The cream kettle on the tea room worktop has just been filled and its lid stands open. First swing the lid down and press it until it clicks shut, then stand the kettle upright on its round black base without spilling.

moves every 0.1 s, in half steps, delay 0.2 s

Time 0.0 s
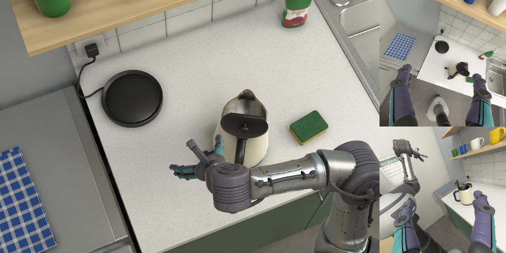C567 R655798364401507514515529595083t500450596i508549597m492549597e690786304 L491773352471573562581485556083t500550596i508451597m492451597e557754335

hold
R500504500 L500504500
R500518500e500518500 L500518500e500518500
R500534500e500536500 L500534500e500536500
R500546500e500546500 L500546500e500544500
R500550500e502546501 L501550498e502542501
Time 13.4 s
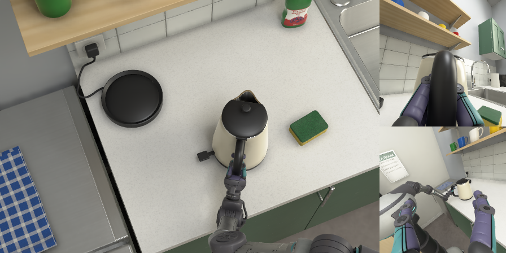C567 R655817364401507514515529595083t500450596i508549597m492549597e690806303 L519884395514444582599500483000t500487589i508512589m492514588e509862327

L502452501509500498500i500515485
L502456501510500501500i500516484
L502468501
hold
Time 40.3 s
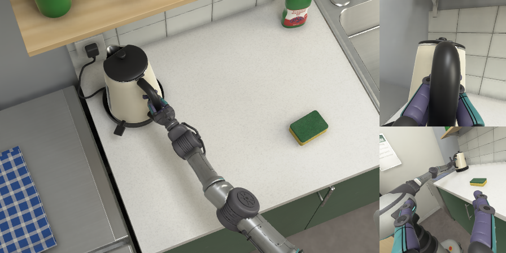C567 R655872364401507514515529595083t500450596i508549597m492549597e690861303 L461880438441483579580500560000t500487589i508518582m492518585e516882357

L500498500498500499500t500491493i500508492
hold
L501496498499500498500
Lm500508492
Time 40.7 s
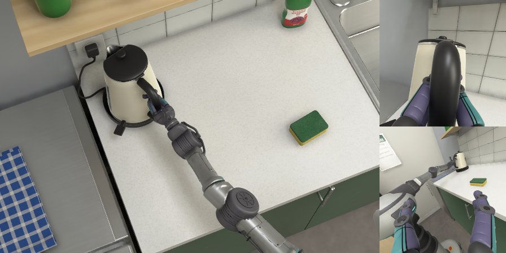C567 R655872364401507514515529595083t500450596i508549597m492549597e690861303 L461880438441483579580500560000t500487589i508518583m492518584e517882358

hold
L500498500498500499500
L500502500496500499500
L499508502495500496500
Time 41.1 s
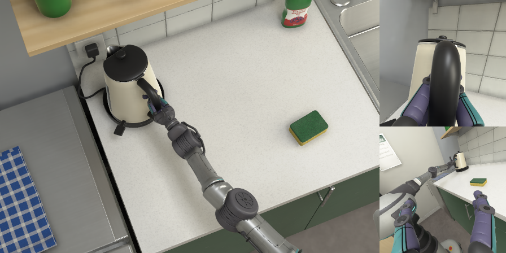C567 R655872364401507514515529595083t500450596i508549597m492549597e690861303 L461880438441484579580500560000t500487589i508518583m492518584e516882357

L499510502m500508491
L501510502497500497500
L500512500497500497500
L501512498497500497500i500508492m500507493
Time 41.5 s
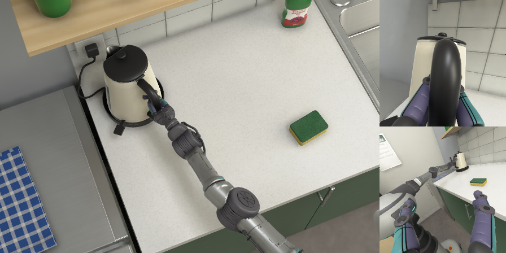C567 R655872364401507514515529595083t500450596i508549597m492549597e690861303 L461882438441486579580500560000t500487590i508518583m492518584e517883358

L500510500496500499500
L498512499496500499500
hold
L496508499m500508492
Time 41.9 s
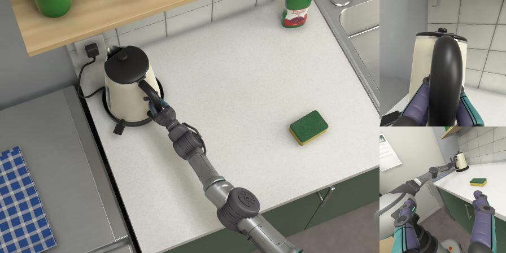C567 R656872364401507514515529595083t500450596i508549597m492549597e690861303 L461884438441488579580500560000t500487589i508518583m492518584e517883358

hold
hold
L499504496503500503500t500493494i500506494m500506494
L502500492505500504500t500498498i500502498m500502498
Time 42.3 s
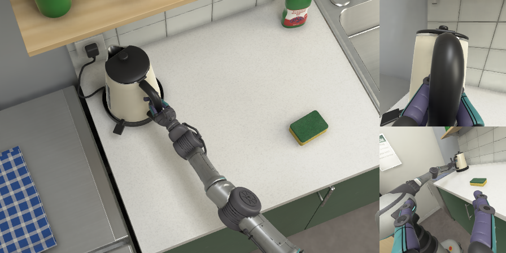C567 R656872364401507514515529595083t500450596i508549597m492549597e690861303 L461885438440489579580500560000t500486589i508518583m492518584e517883358

Lt500501500i500499500m500499500
hold
Li500499500m500499500
Lt500501500i500499500m500499500
